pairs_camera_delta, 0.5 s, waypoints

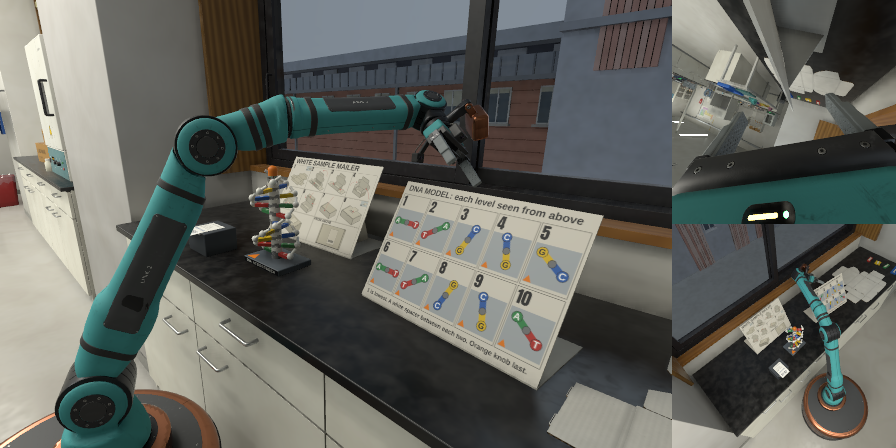R 280 -119 838, 22 76 -61, 68 33 65, 110. Base. Camera 1231, -1 -96 -28

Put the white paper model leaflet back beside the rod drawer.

done
